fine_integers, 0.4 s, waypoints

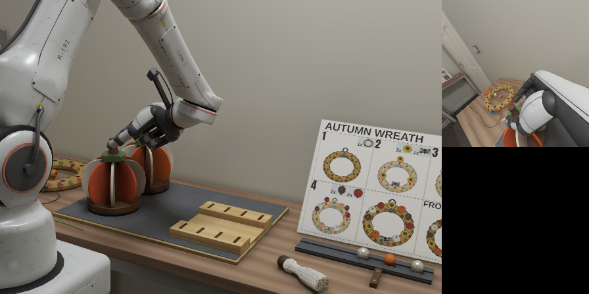R 587 192 996, -30 76 -58, 93 37 1, 23, tips 21 37 176, 21 100 178, 9 62 98, -14 58 87, -31 56 79. Base. Camera -471 -625 1365, 86 43 -27, 46 -89 5
58725,19173,99571,-12664,-18839,-6627,2306,2070,3651,17648,2122,9990,17755,889,6183,9771,-1385,5826,8664,-3075,5627,7867,0,0,0

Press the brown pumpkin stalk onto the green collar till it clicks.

59771,16545,104558,-12671,-18826,-6582,2399,2093,3585,17646,2145,9811,17775,897,6238,10355,-1384,5821,9093,-2988,5604,8193,-53,21,1
